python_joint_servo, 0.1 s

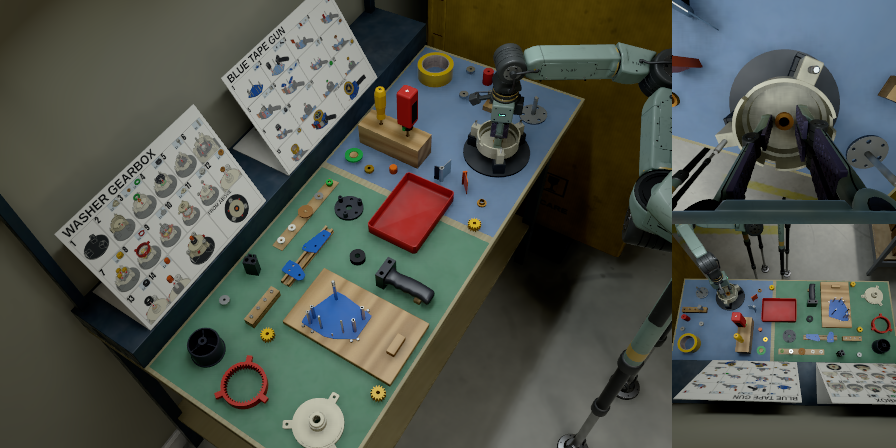R joints 64 110 -77 108 -67 95 16, 671 -42 61, 0 1 -100, 53 -85 -1, 30. Torso joints 569. Base. Camera 13 1006 1343, 48 -35 -80, -69 -72 -10
arm.servo_j([1.109, 1.916, -1.343, 1.881, -1.168, 1.663, 0.271])
arm.gripper.move(0.030)
torso.move(0.569)
base.move(0.000, 0.000, 0.000)

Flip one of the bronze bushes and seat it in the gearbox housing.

arm.servo_j([1.109, 1.923, -1.333, 1.874, -1.159, 1.671, 0.268])
arm.gripper.move(0.037)
